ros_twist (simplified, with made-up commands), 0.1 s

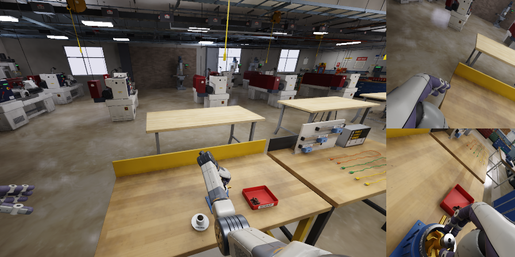R 567 -555 1016, -1 0 -100, -28 -96 0, 27, tips 15 25 124, 24 67 125, 6 67 125, -10 41 56, -22 41 52. L 612 144 1313, 9 -81 -58, -97 -20 14, 96, tips 15 12 123, 21 -106 124, 4 -106 125, -13 -107 122, -28 -104 102. Base. Camera 126 -53 1644, 75 -53 -40, -57 -82 0

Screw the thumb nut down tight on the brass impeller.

right_twist: {linear: {x: -0.005, y: 0.009, z: 0.003}, angular: {x: 0.01, y: 0.03, z: 2.00}}
right_gripper: {position: 0.029}
right_thumb: {thumb_x: 0.000, thumb_y: 0.000, thumb_z: 0.000}
right_index: {index_x: 0.000, index_y: 0.000, index_z: 0.000}
right_middle: {middle_x: 0.000, middle_y: 0.000, middle_z: 0.000}
right_ring: {ring_x: 0.000, ring_y: 0.000, ring_z: 0.000}
right_little: {little_x: -0.008, little_y: -0.005, little_z: 0.034}
left_twist: {linear: {x: 0.000, y: 0.000, z: 0.000}, angular: {x: 0.00, y: 0.00, z: 0.00}}
left_gripper: {position: 0.096}
left_thumb: {thumb_x: 0.000, thumb_y: 0.000, thumb_z: 0.000}
left_index: {index_x: 0.000, index_y: 0.000, index_z: 0.000}
left_middle: {middle_x: 0.000, middle_y: 0.000, middle_z: 0.000}
left_ring: {ring_x: 0.000, ring_y: 0.000, ring_z: 0.000}
left_little: {little_x: 0.000, little_y: 0.000, little_z: 0.000}
cmd_vel: {linear: {x: 0.000, y: 0.000}, angular: {z: 0.00}}
